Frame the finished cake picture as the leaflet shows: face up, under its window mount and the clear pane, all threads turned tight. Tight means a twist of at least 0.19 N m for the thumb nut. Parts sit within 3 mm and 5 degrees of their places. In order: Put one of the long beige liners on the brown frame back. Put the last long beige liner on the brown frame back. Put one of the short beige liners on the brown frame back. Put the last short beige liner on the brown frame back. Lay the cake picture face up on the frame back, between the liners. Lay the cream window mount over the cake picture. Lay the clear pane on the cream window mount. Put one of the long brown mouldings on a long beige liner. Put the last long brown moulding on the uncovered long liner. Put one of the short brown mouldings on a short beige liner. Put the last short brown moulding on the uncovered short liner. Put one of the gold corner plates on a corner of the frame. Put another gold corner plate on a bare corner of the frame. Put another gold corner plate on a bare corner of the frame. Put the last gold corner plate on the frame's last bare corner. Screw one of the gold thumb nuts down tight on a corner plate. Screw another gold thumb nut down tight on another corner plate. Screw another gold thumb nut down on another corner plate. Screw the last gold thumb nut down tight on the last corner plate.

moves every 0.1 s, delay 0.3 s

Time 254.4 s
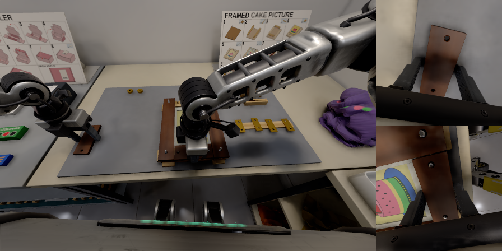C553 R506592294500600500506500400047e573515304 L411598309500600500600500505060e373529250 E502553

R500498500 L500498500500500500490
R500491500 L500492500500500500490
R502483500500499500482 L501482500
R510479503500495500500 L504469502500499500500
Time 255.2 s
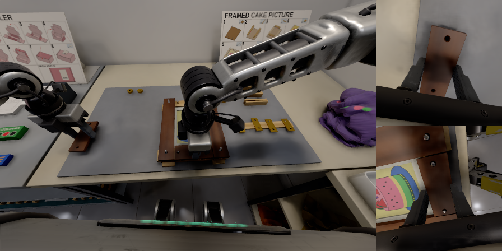C553 R507586294500600500509500400038e577512302 L412590310500600500600500505047e373528250 E502553

R540501514500481500500 L537499517500481500500
R540501514500480499500 L538500518500481500500
R540501513500480499500 L538501518500481500500
R539500513500481500500 L538500517500481500500
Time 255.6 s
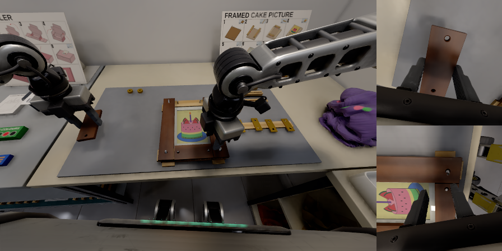C553 R522582299499600500532500405038e593511295 L423582315500600500597500524047e375528260 E502553

R539500513500481500500 L539500517500481499500
R540500513501480499500 L539500517501481499500
R540500513501480499500 L538500517501481500500e526498531
R540500514500481500500e520503474 L538499517500481500500
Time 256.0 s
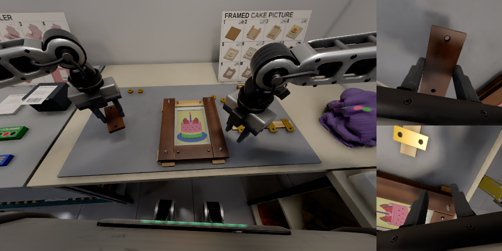C553 R540583305499600500558500419038e608514285 L440582322500600500586501551047e383529277 E502553

R539500514500481500500 L538499518500481500500
R539500513500480499500 L538500518501482500500
R540501513500480499500 L538500517501482500500
R540500513500480500500 L538500517500481499500
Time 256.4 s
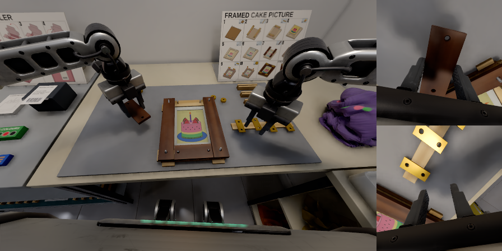C553 R557583310499600500579501439038e618516273 L456582330500600500568500573047e395529292 E502553

R539500513500480500500 L538500517500481499500
R539500513500481499500 L538500517501481500500
R539500513501481499500 L538500517501481500500
R538500513501481500500 L538500518501482500500
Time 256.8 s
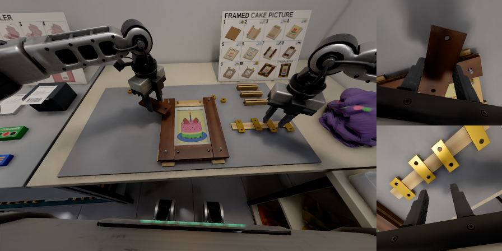C553 R574583316499600500594501465038e624519264 L473582337500600500545500589047e410529302 E502553

R535501512500483500500 L537500518500482500500
R524504508500488499500 L535501516500482500500
R512507504500493499500 L531502514501484499500
R505506502 L519507509501490499500
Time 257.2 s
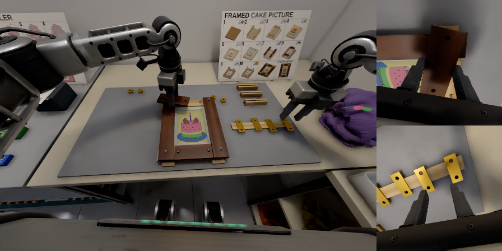C553 R591583322499600500600501493038e626521258 L490582345500600500518500598047e427529309 E502553

R502504501 L507512504
L501510501
L501505500
hold
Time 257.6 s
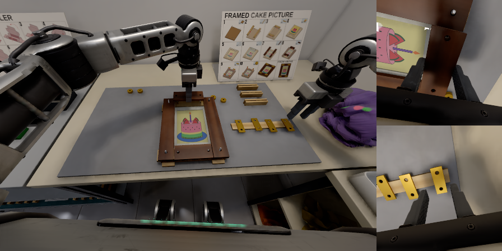C553 R598585324500600500600500505038e626522258 L502584350500600500496500600047e442530311 E502553

L500501500
hold
hold
L499503501500500501500
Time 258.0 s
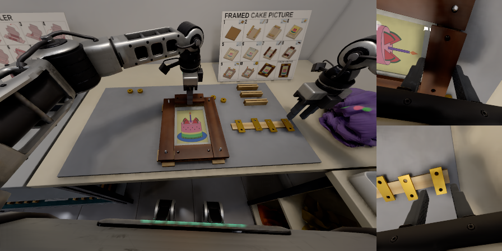C553 R599585324500600500600500505038e627522258 L503587351500600500495500600047e443531311 E502553

L499506501
L500508501
L500508501500499500500
L500509500
